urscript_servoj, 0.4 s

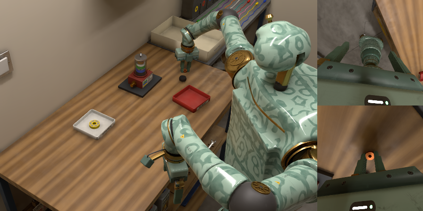R joints 61 106 -113 63 -59 56 9, 95 -761 12, 1 0 -100, -100 -4 -1, 21. L joints 123 30 -106 115 138 -94 108, 399 101 237, 0 0 -100, 0 -100 0, 110. Torso joints 334. Base. Camera 628 762 1118, -20 -74 -64, -97 22 4
servoj([1.0592, 1.8457, -1.9685, 1.0986, -1.0293, 0.9696, 0.1593]) # right
rq_move(205) # right
servoj([2.1554, 0.5322, -1.8558, 2.0153, 2.4101, -1.6433, 1.8849]) # left
rq_move(0) # left
set_torso([0.334])
set_base([0.000, 0.000, 0.0000])

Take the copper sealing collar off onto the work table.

servoj([1.0580, 1.8479, -1.9677, 1.1007, -1.0290, 0.9690, 0.1589]) # right
rq_move(168) # right
set_base([0.000, 0.000, -0.0001])
